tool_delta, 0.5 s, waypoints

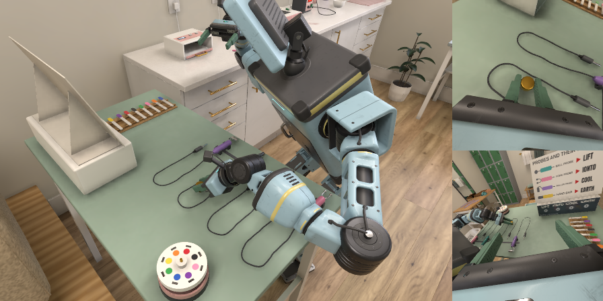R -44 386 1106, -45 29 -85, -88 5 48, 110. L -78 658 635, -66 66 36, 48 0 88, 27. Base. Camera 685, 0 63 77, 100 0 0

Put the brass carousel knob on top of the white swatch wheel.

R500500500 L523500480501501500473 B500500500
